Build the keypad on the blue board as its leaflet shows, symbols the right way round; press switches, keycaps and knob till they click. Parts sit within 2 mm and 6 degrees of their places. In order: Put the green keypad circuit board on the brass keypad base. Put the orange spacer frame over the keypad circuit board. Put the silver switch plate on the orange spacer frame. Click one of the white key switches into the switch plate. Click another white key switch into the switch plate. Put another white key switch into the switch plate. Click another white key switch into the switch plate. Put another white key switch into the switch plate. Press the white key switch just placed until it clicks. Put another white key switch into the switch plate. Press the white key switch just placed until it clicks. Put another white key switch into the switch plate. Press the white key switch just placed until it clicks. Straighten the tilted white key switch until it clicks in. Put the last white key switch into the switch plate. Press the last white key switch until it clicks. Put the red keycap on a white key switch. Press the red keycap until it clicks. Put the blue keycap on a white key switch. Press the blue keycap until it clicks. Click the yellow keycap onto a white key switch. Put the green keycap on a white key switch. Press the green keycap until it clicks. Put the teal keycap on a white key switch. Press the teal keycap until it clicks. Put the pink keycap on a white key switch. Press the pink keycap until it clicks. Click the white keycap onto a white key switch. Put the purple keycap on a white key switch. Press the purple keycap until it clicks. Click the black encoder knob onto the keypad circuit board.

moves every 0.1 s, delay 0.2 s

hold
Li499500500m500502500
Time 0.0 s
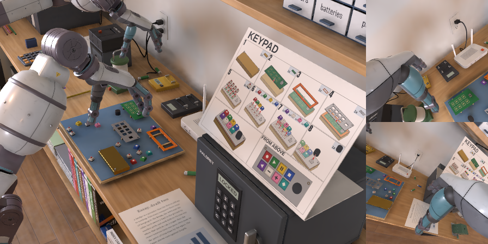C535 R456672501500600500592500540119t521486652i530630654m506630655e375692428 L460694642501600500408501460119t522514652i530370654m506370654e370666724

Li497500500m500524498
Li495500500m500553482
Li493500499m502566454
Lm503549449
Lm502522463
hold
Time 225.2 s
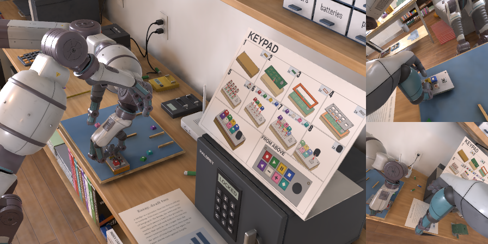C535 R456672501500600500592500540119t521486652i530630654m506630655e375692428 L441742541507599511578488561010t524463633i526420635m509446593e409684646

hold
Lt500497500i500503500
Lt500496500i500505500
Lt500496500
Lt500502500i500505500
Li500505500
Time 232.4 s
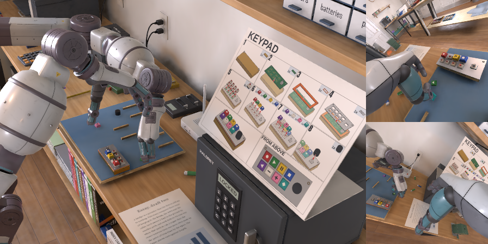C535 R456672501500600500592500540119t521486652i530630654m506630655e375692428 L471743546500600500503500600011t524464634i526419635m509445592e406684661

L498501502500499500500
L495502502500498500500
L493503503500498500500
L494506503
L496509503499499500500
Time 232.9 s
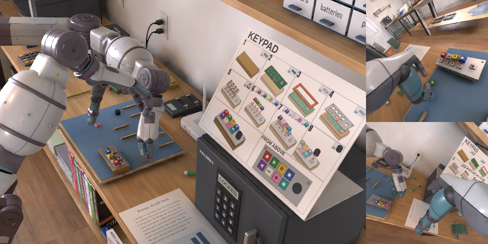C535 R456672501500600500592500540119t521486652i530630654m506630655e375692428 L470744547500600500501500600011t524464634i526419635m509445592e406684662

L497510501
L499510501
L500508500
L500506500e501499498
Le501497499
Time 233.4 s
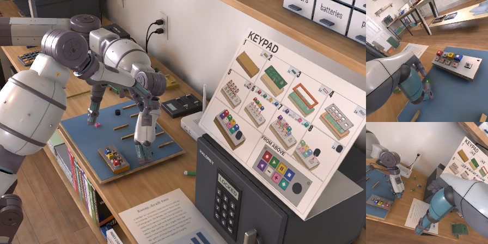C535 R456672501500600500592500540119t521486652i530630654m506630655e375692428 L468748548500600499499501600011t524464634i526419635m509445592e405687665

hold
hold
hold
Lt499497500i500504500
Lt500496500i501505500
Li501505500
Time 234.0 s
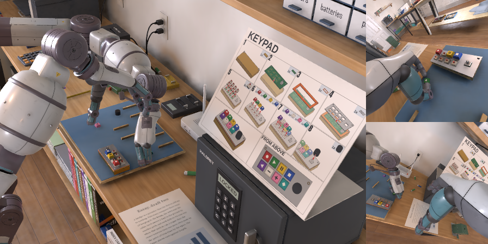C535 R456672501500600500592500540119t521486652i530630654m506630655e375692428 L468749548500600500499500600011t524464634i526419635m509445592e405687665

Lt500497500i501505500
Li500505500
Lt500497500i500505500
Lt500501499i500501499
Lt500498498i500502498m500500499
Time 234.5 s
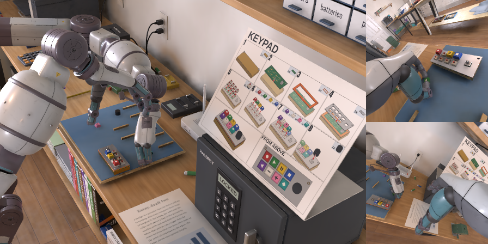C535 R456672501500600500592500540119t521486652i530630654m506630655e375692428 L468749548500600500499500600003t524460634i527427636m509445592e405687665

Li501503498m500501496
Lt501496498i501504498
L500499500m500500496
L500498500t500496499m500500496
L500497500500499500500m500500496
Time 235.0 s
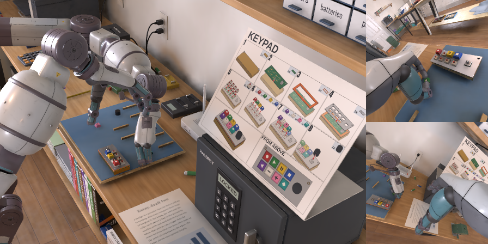C535 R456672501500600500592500540119t521486652i530630654m506630655e375692428 L468749548500600500499500600003t524460633i527427635m509446589e405687665

L499496500500497500500m500500496
L498494499500494500500
L496491499500491500500m500500497
L494488499499486500500e497488513
L492486498499482500500m500499498e496492515
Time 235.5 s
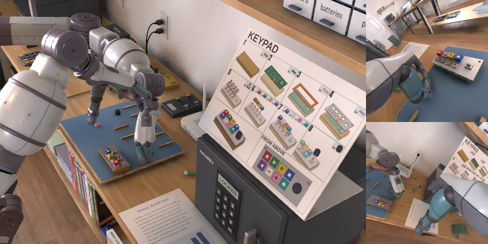C535 R456672501500600500592500540119t521486652i530630654m506630655e375692428 L467748548500600500495500600003t524460633i527427635m509446583e405685666

L491486497498479500500
L491486497498477499500
L491486497499476499500
L490488497499476499500
L490492497498476499500
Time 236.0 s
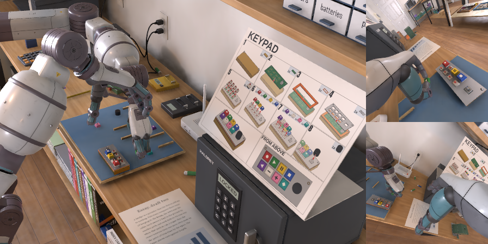C535 R456672501500600500592500540119t521486652i530630654m506630655e375692428 L464741547501600498461503592004t524460633i527427635m509445581e403676673

L490497497499476499500e499481499
L490499497499475499500e501487494
L490500496499475499500e503495490
L490500496499476499500e504508490
L490500496500476498500e506526487
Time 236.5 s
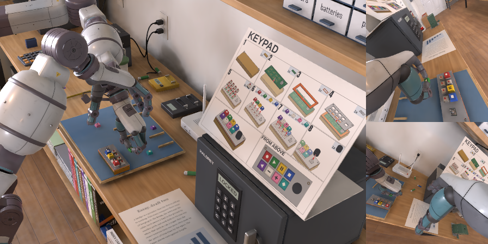C535 R456672501500600500592500540119t521486652i530630654m506630655e375692428 L458737545504600496425505566004t524460633i527427635m509445581e403664674

L490500497501475498500e506540486
L490501496501475499500e506545480
L490501496501475499500e506535475
L489502496501475499500
L490501496502475498500
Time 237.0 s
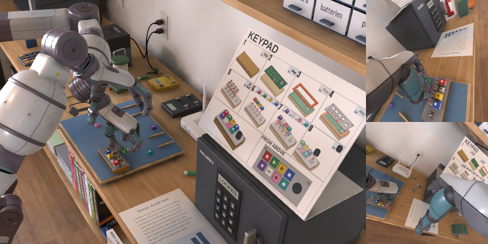C535 R456672501500600500592500540119t521486652i530630654m506630655e375692428 L453736543508600497403509521003t524460633i527427635m509445581e406682665

L490501496502475498500
L489501495502476499500e506500463
L490501496502476499500e505493463
L490501496502476499500e504495463
L491502496502477500500e503502465
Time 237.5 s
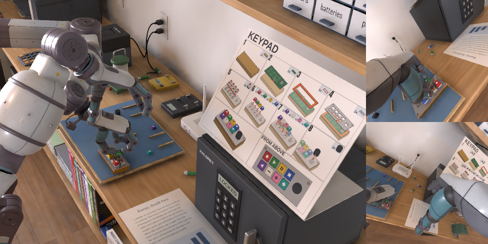C535 R456672501500600500592500540119t521486652i530630654m506630655e375692428 L448737542511599501403511480003t524460633i527427635m509445581e408685652

L492503497502480500500
L493504497502484500500e501499474
L495504498502488501500e501488480
L497503499502492501500e501485486
L498502500501496500500
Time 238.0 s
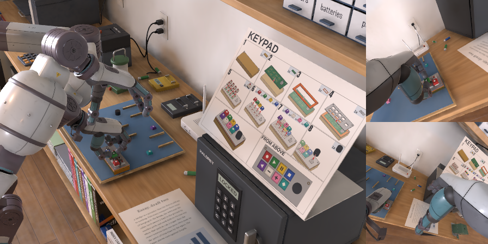C535 R456672501500600500592500540119t521486652i530630654m506630655e375692428 L444738540512599506418514445003t524460633i527427635m509445581e409685636

hold
hold
hold
hold
L501501499501499500500e500497497
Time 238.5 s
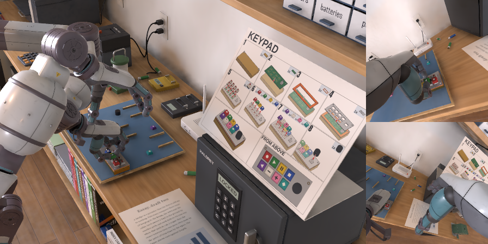C535 R456672501500600500592500540119t521486652i530630654m506630655e375692428 L443739540512599508422514439003t524460633i527427635m509445581e409681633

L501502499e500496496
L501504499e500499498
L500505500e500502499
L500505501e500502500
L500504500
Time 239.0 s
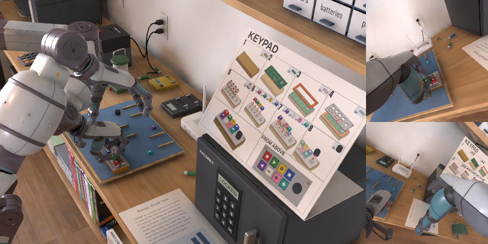C535 R456672501500600500592500540119t521486652i530630654m506630655e375692428 L443740540511599509422515439003t524460633i527427635m509445581e409680632

L500503500
L499502500
hold
L500501500
hold
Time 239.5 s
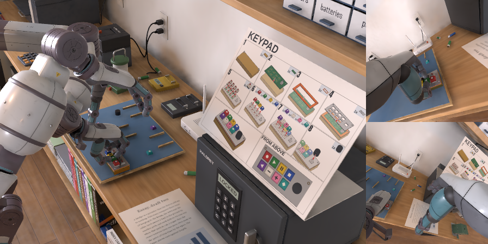C535 R456672501500600500592500540119t521486652i530630654m506630655e375692428 L443742540511599509422515439003t524460633i527427635m509445581e409681632

hold
L500499500t501497499i500503499
Lt500499500i500501500
L500498500500499500500t500501500i500499500
L500497500
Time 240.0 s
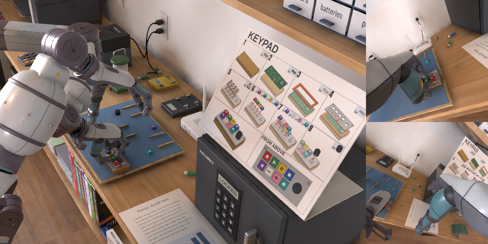C535 R456672501500600500592500540119t521486652i530630654m506630655e375692428 L443741540511599509422515439004t524460634i527427636m509445581e409681632

L500497500t500502500i500498500
L500497500t500503500i499495500m500501504
L502496501t500503500i499495500m500500507
L503495503t500501500m500500508
L506495505m500500507
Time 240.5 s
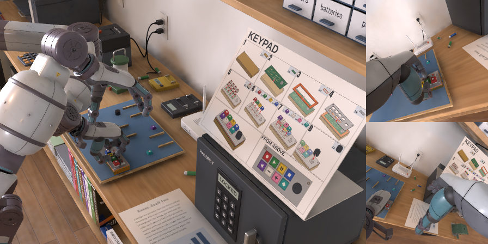C535 R456672501500600500592500540119t521486652i530630654m506630655e375692428 L443740540511599509423515438007t524462633i526424636m509445583e409681632

L509496507m499500505
L509497506
L506499504
L502500502m500500501
hold
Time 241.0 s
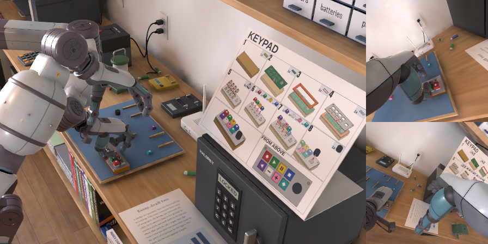C535 R456672501500600500592500540119t521486652i530630654m506630655e375692428 L447738543511599509423514438009t524463634i526421636m508445592e409680634

hold
L500503500
L500505500
L500507500
L500508500e500500499
L500508500
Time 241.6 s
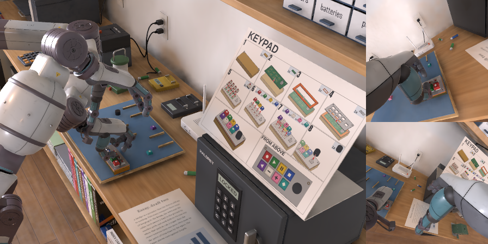C535 R456672501500600500592500540119t521486652i530630654m506630655e375692428 L447739543511599509423515438009t524463634i526421636m508445593e409680635

L501508500
Lt501502502
L502507501t501503503
hold
Lt502504504
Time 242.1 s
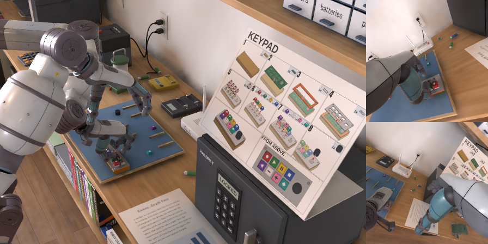C535 R455671501500600500592500540119t521486652i530630654m506630655e375692428 L447740543511599509423514438007t523461631i526421636m508445593e409681634

Lt502505504i500499500
L502503501t502506504
L502500501t502506505
L501497500t502506504
L500495500501501500500
L502495500500504500500
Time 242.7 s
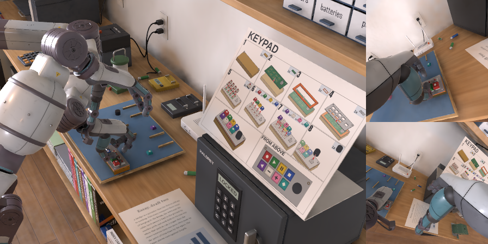C535 R456672501500600500592500540119t521486652i530630654m506630655e375692428 L447739543511599509423514438010t524464634i526420636m508445593e409680635

L505496502500508500500t499499499
L510496506499515501500t499497498
L514495509498523502500e498486536
L519495512498531502500t499498498e495500550
L522497513498536503500e492511556
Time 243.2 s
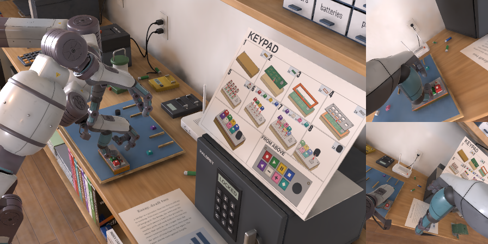C535 R456672501500600500592500540119t521486652i530630654m506630655e375692428 L451737545511599506411512457012t525465634i526420636m508445593e409676644

L523499514498538504500e489508557
L524499514498539503500e487502554
L524502514498539503500e487502547
L524505513499539503500e488505538
L523506512499536503500e490506528
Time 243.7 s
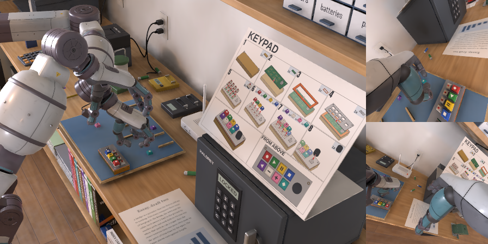C535 R456672501500600500592500540119t521486652i530630654m506630655e375692428 L463737551506600500403506524011t524464633i526420636m508445593e404677670

L522508511499533503500e493507518
L520510510499531503500e496510509
L519511509499528502500e498514503
L515509507499522501500e500514499
L509507505499514501500
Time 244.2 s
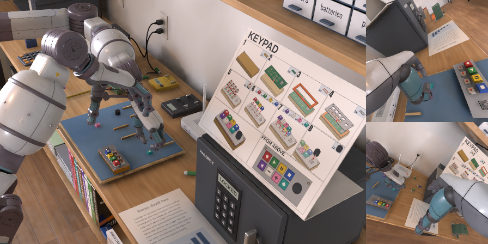C535 R456672501500600500592500540119t521486652i530630654m506630655e375692428 L473741556501600500431501572011t524464633i526420636m508445593e402680677

L504504502500507501500
L502502501500503500500
L501500500
hold
hold
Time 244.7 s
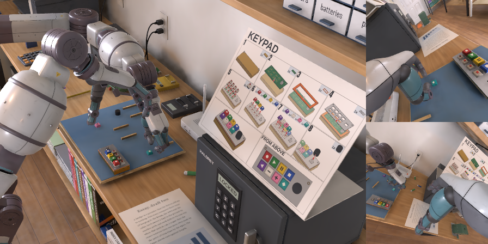C535 R456672501500600500592500540119t521486652i530630654m506630655e375692428 L477743558500600500446500584011t524464633i526420636m508445593e402684676

L499500500
L498500500
L495501499
L493503498
L493505498
L494508499500499501500
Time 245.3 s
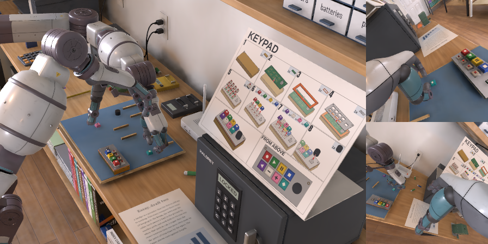C535 R456672501500600500592500540119t521486652i530630654m506630655e375692428 L475744557500600500446500584011t524464633i526420636m508445593e402685677

L496510499
L498510500
L499508500
L500506500
L500504499
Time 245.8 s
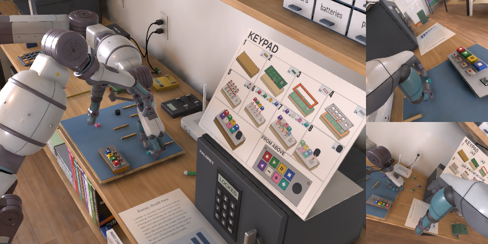C535 R456672501500600500592500540119t521486652i530630654m506630655e375692428 L473748557500600500445500583011t524464633i526420636m508445593e401687677

hold
L500500500
hold
Lt500501500i500501499
Lt500497500i500504499
Lt500496500i501505500
Li501505500
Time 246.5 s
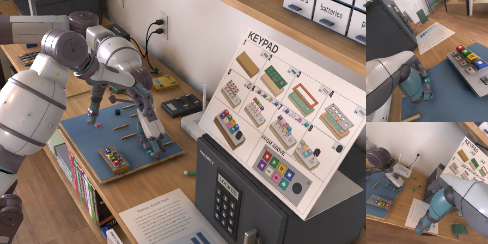C535 R456672501500600500592500540119t521486652i530630654m506630655e375692428 L473749557500600500445500583011t524465633i526421635m508445593e401688677

Lt500497500i501505500
Lt500497500i500505500
Li500505500
Lt500501500i500501500
Lt500498498i500502498m500500498
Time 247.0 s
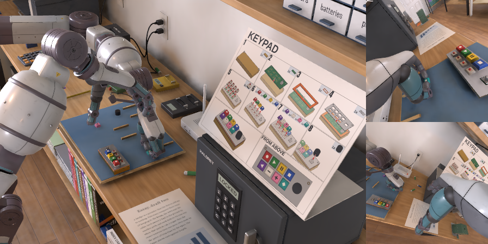C535 R456672501500600500592500540119t521486652i530630654m506630655e375692428 L473749557500600500445500583003t524460634i527427636m508445593e401688677

Li501503498m500501496
Lt501495498i501504498
L500499500m500500496
L500498500m500500496e500495500
L498497500t500496499m500500496
L494496499500500499500m500500496
